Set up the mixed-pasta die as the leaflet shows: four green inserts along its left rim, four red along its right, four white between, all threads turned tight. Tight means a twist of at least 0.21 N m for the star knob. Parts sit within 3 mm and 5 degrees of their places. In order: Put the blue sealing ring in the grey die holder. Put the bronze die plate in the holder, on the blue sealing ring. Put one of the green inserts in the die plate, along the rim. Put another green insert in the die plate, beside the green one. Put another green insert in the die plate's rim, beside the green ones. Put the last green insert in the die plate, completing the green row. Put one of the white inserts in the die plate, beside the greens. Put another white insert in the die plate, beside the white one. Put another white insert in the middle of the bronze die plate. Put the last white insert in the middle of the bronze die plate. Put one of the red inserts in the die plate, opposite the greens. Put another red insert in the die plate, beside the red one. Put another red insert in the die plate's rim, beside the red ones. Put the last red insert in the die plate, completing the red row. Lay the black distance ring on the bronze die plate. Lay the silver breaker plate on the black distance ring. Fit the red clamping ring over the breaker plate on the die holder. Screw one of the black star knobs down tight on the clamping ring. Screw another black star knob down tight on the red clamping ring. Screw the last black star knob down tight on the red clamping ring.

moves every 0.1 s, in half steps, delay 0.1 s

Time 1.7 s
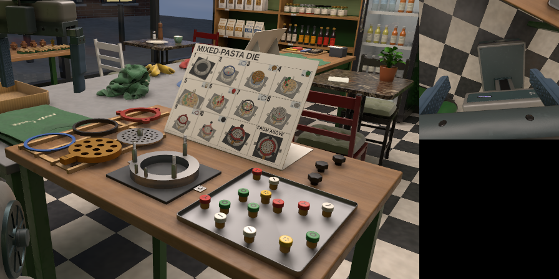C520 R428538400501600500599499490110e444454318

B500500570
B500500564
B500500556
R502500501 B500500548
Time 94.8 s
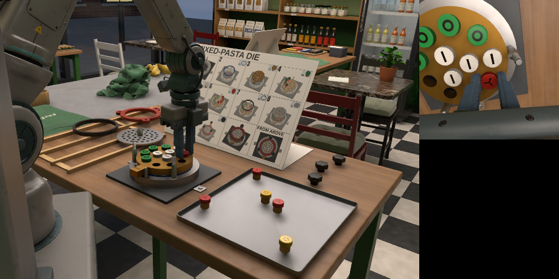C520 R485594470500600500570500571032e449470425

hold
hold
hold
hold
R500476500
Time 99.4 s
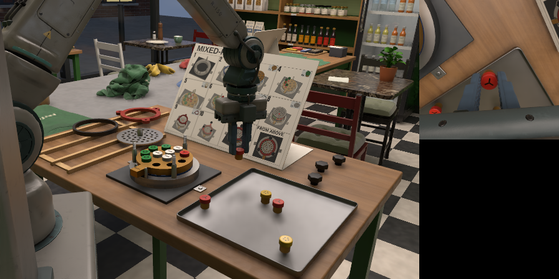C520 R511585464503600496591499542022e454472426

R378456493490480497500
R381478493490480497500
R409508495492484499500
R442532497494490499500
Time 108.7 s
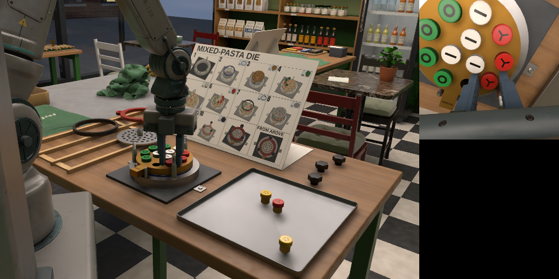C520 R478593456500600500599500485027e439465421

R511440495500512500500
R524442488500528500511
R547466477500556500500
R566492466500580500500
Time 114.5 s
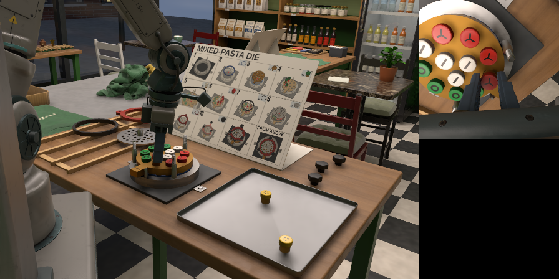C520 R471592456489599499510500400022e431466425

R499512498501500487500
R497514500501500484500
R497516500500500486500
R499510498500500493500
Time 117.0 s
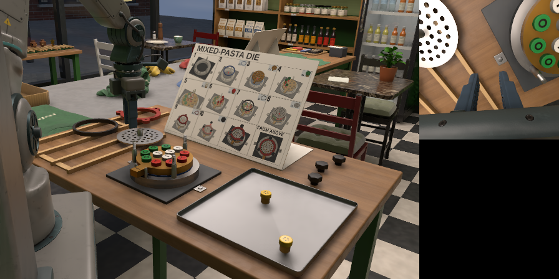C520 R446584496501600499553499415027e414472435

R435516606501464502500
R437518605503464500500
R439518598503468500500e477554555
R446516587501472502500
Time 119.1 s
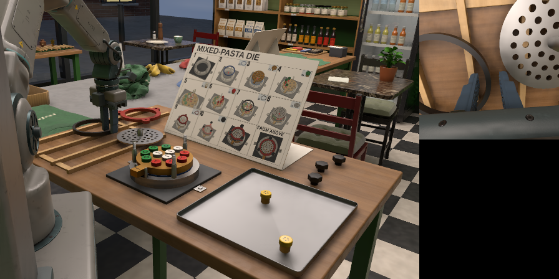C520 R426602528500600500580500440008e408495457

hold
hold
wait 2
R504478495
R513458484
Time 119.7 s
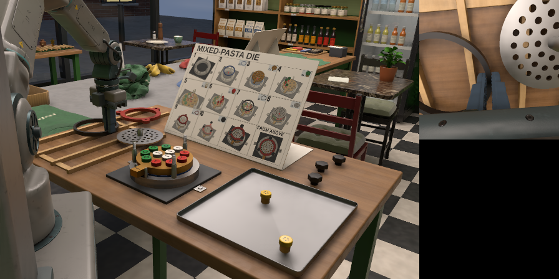C520 R427600528500600500580500440007e408494457

R535450459
R556456437
R572462421
R577466412
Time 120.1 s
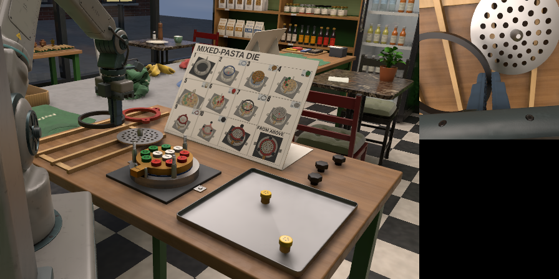C520 R437591515500600501580501440007e413482447

R578468409
R578468409
R578468409
R578470409
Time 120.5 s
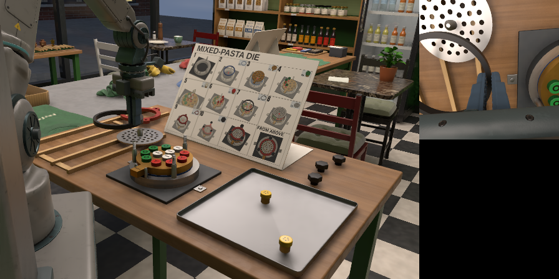C520 R454584495500600501580501440007e422471435

R578476409
R580482408
R581488407
R578494406
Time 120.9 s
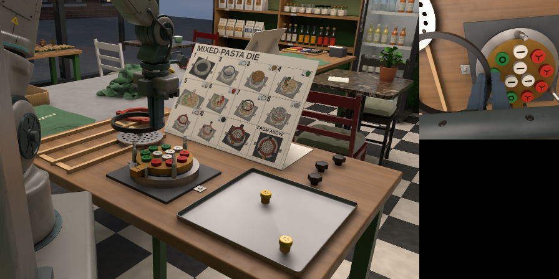C520 R471580475499600501580501440007e429465424

R575496411
R565496423499500498500
R545504446
R525514470
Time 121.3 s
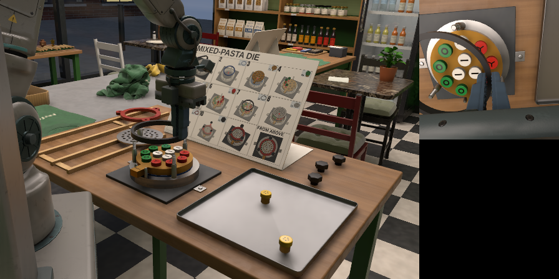C520 R485580459500600500580500440007e435463418

R512512489
hold
hold
hold
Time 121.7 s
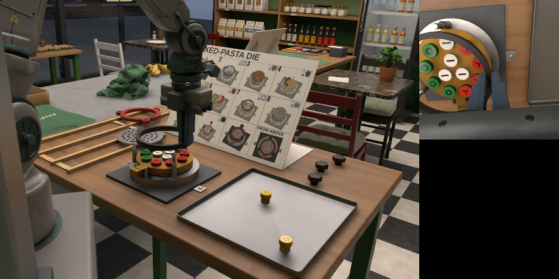C520 R486582458500600500580500440007e436463418

R500516500
R499532498
R500540500
R500538500
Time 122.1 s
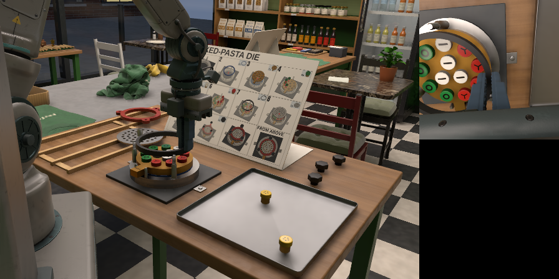C520 R486587458500600500580500440007e438465422

R500532500
R500524500
R499514498
hold
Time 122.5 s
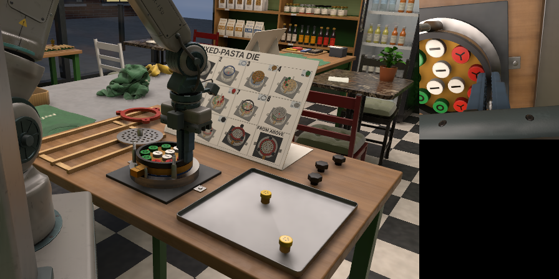C520 R486592458500600500580500440007e440467425

R500504500499500498500
hold
hold
R500504500500500500510
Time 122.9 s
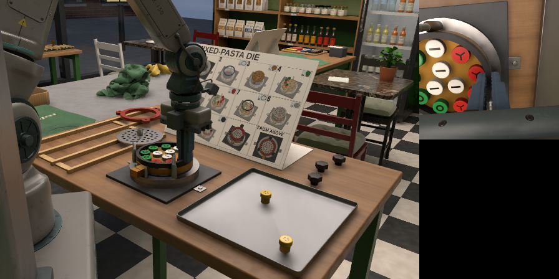C520 R486592458501600500580500440007e439467425

R500504500500500500508
hold
hold
hold
hold
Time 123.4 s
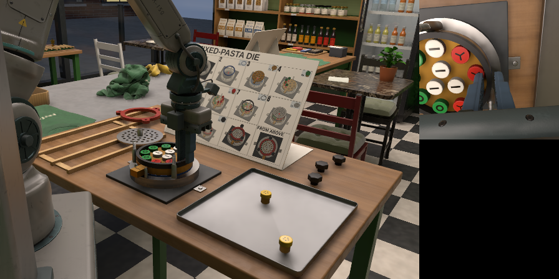C520 R486592457500600500580500440015e440467425

R500480500
R498456504
R488448518
R478456538500500500521e468492493
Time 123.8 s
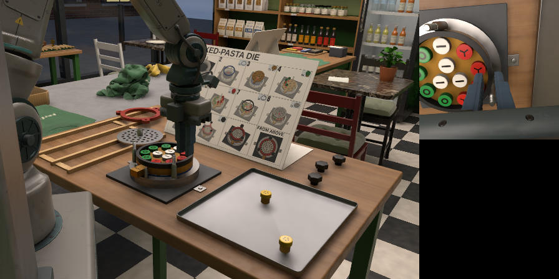C520 R485585459501600500580500440015e436464421

R462476571
R448494597500502500500
R441506607
R438506610
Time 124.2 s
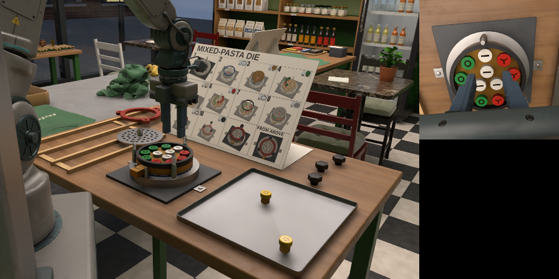C520 R475582478501600500580499439036e430468428

R438506610
R439510611501500502500
R440516610
R439522608
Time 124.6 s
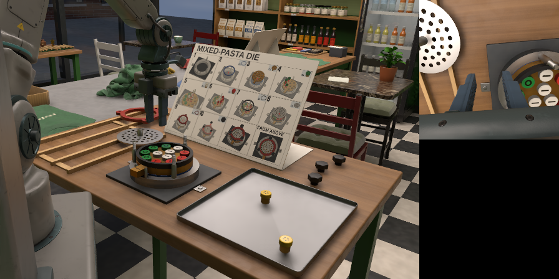C520 R462584502500600500579500439036e424476441

R442524602
R448524593501502502500
R464524567
R480524538
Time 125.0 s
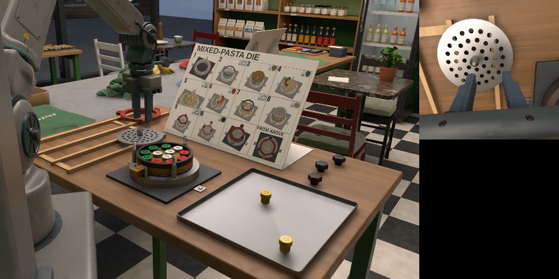C520 R451590521500600499579500438036e420487452

R491514516
hold
hold
hold
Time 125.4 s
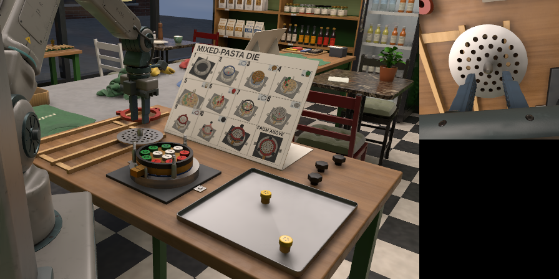C520 R450591523500600500579500438036e420489454

hold
hold
R501522502
R501542502
R500550503
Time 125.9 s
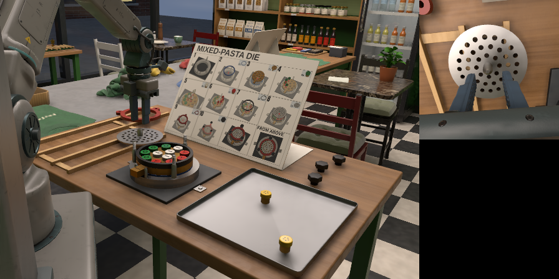C520 R450595523500600500579500438036e420491456

R500542503500498500500
R498526501
hold
R500500500
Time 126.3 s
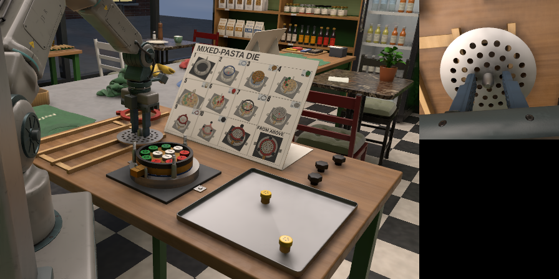C520 R450602524500600500579500439036e421494458

R500500500500500500464
hold
hold
hold
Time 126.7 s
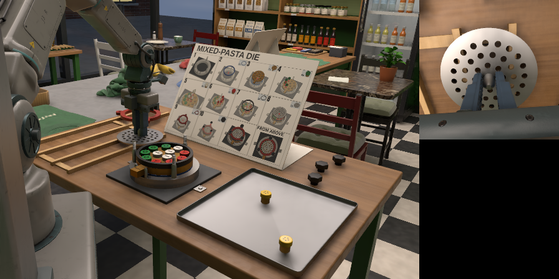C520 R450602524500600500579500439015e421494458

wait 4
R500500497
hold
hold
hold
R503478493
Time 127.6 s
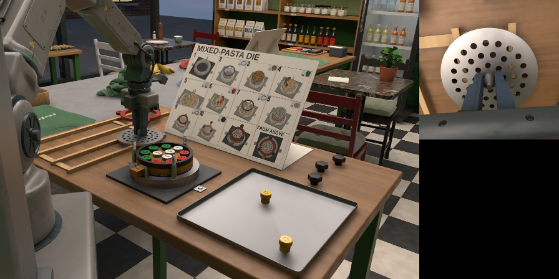C520 R450602523500600500579500439016e421494458

R506456484
R519436460
R529430433
R538432415
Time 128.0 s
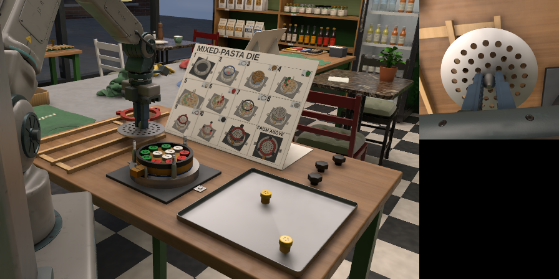C520 R453591515500600500579500439016e422484449

R540440404
R544454399499500498500e508442431
R546468395e510450434
R545482390e517458437
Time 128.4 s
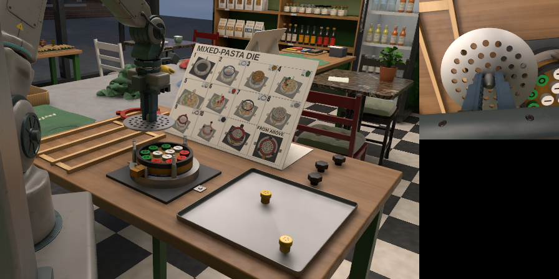C520 R462581493500600500579500439016e424471434

R547488389
R544492399
R537494413
R525504438
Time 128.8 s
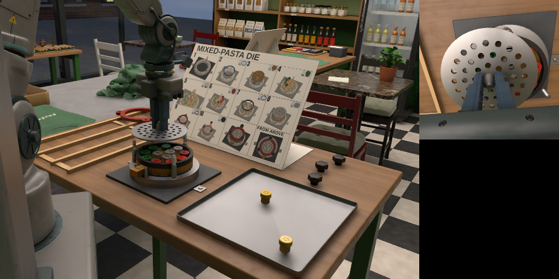C520 R472580472500600500579500439016e428464422

R515512465
R507510485
hold
hold
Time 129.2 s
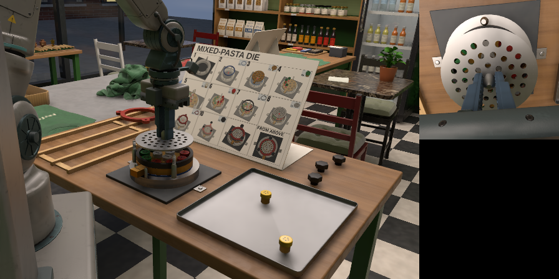C520 R474582467500600500579500439016e429464421

hold
R500510503500498500500
R500522503
R498526501
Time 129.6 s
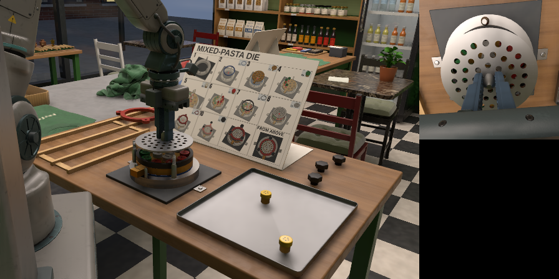C520 R474585467500600500580500440016e430465423

R500522500
R499520498
R500516500
R500508500
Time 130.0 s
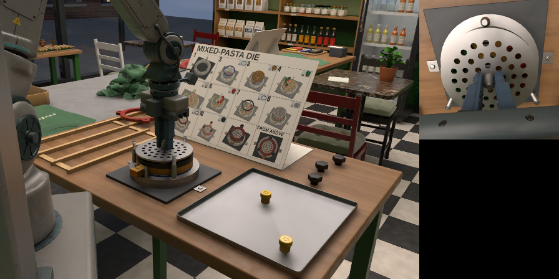C520 R473590467500600500580500440016e431466426

hold
hold
R500502500500500500510
hold
hold
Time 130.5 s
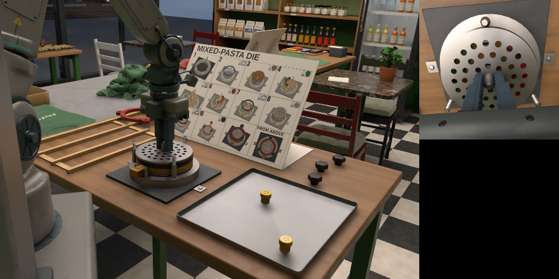C520 R473590467500600500580500440026e431467427

hold
hold
hold
R500476500
R499454506500502500500
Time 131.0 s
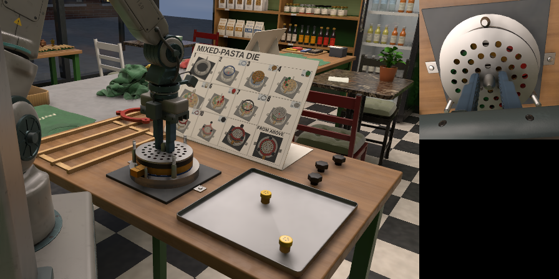C520 R474588468500600500580500440026e431466425

R491456529500506500500
R482472559500510500527
R477490592500514500500
R469502612500518500500
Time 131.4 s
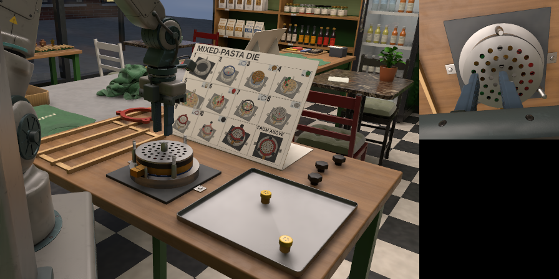C520 R470581479500600500575500434053e427467428

R466508622500522500500
R465512625501522502500
R467514623501522502500
R466518622500520500500
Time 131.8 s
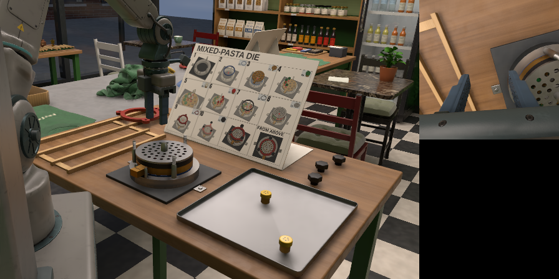C520 R463584506500600500563500423053e423479444

R466518622502520499500
R466518622503520500500
R466518622503522500500
R467520621501522502500
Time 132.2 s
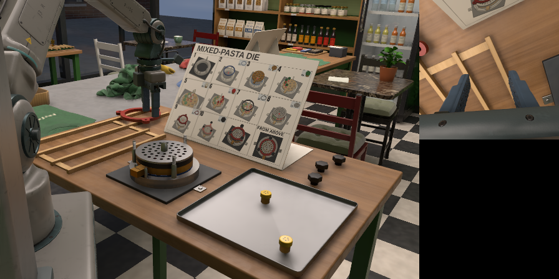C520 R456587532500600500550500414053e421496459

R471518613501518502500
R475516600502516499500
R480518573502512499500
R488522545501508502500
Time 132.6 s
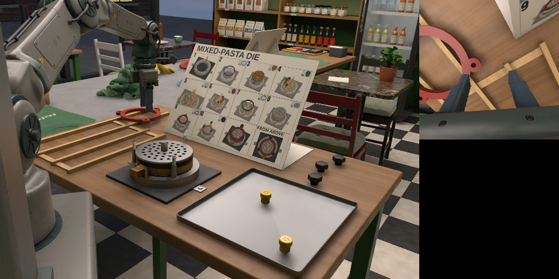C520 R449591553501600499539499408053e425519471

R498514521
R501506509
hold
hold
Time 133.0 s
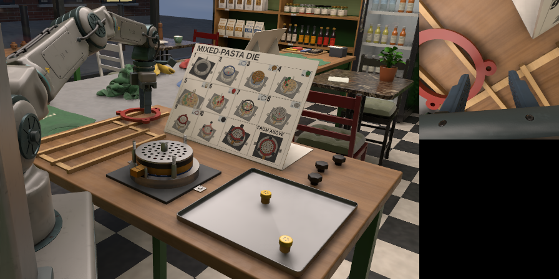C520 R449593556500600499538500407053e428525472

hold
hold
R500520503
R502540506
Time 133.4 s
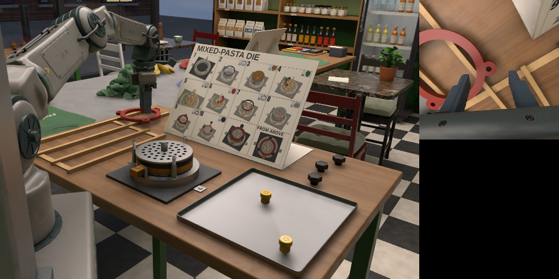C520 R449595557500600500538500407053e428526472

R502548506
R500542503
R499524498
R500508500
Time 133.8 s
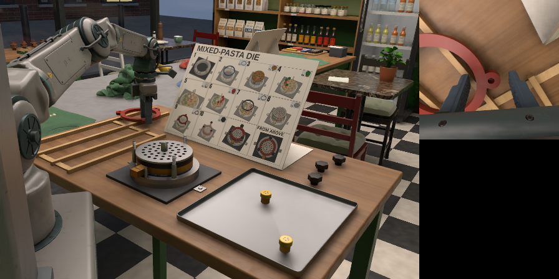C520 R449603557500600500538500407053e428531474

hold
hold
R500500500500500500460
R500500500500500500460
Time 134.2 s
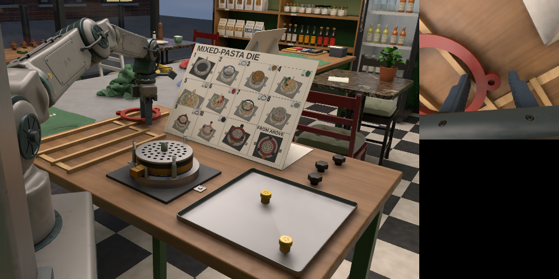C520 R449603558500600500538500407045e428531474

R500500500500500500460
R499500498500500500490
R499500498500502500490
R500500500500502500490
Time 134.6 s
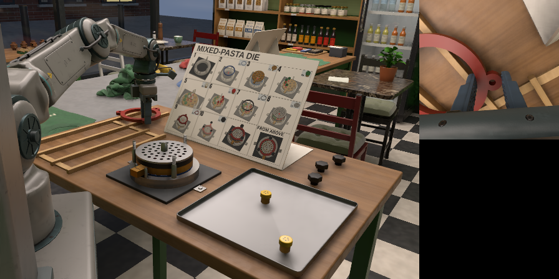C520 R449603558500600500538500407033e428531474

R500500500
hold
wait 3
R501478492
R502456479
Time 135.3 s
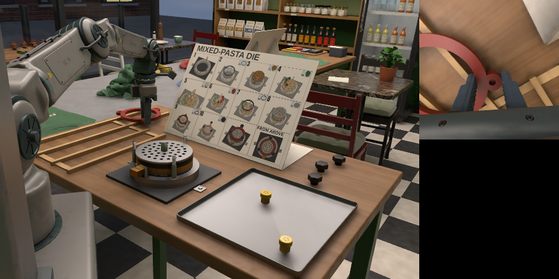C520 R449603557500600500537500407033e428529473

R502448454e462404473
R506452428e451384461
R508460404e456376448
R511464387502500499500e467376435
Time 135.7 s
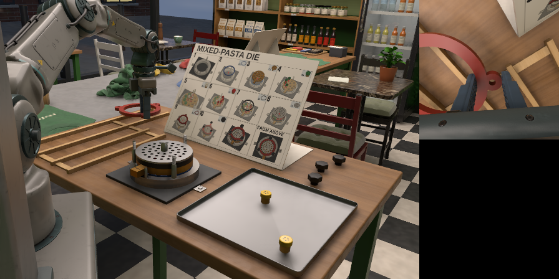C520 R450594545500600499537499407033e419507466

R517466378e480386429
R523466376e493400427
R532466378e503412427
R540466379
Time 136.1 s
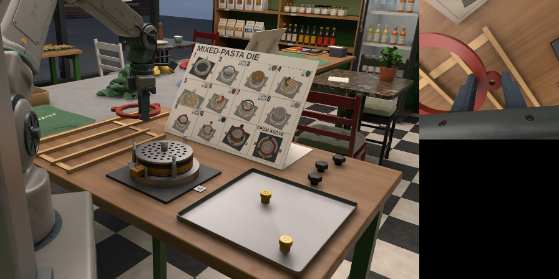C520 R454588518500600499538499407033e416485450

R545468383
R548470384
R550474382503500500500
R550478382
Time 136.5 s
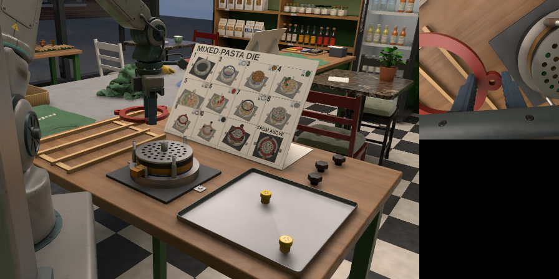C520 R463582493500600499538499407033e421471435

R550484382
R550490382500500500500
R549492385
R546492392
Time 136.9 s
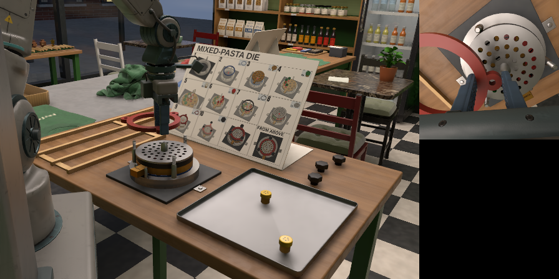C520 R474581467500600499539499408033e426463421

R536498416
R522508448
R511510478
R505504494
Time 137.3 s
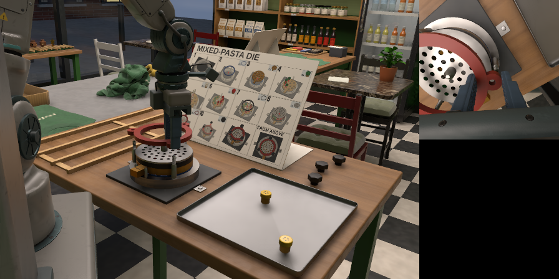C520 R480582451500600499538499408033e430461416

R502496499
hold
R500496500504500502500
hold
